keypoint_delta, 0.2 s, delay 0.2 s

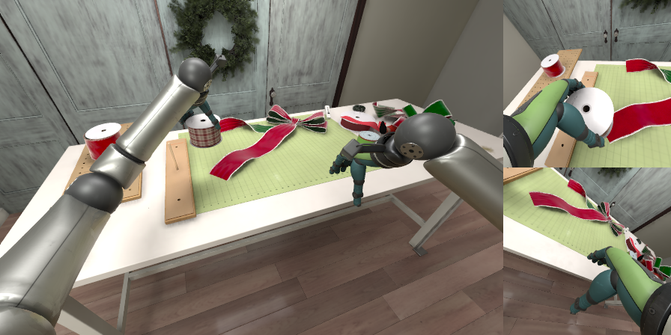R 238 352 381, 0 100 0, -14 0 99, 96, tips 15 -12 123, 21 106 124, 4 106 125, -13 107 122, -28 104 102. L -156 295 623, 24 92 30, 80 -1 -59, 96, tips 16 13 122, 21 -112 120, 4 -111 124, -12 -109 120, -28 -105 102. Camera 544, 0 62 79, 100 0 0

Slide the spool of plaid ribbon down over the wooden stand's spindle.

R500500500 L407502518496499522488499494t499496501i500501501m500507501r500500500l500499500
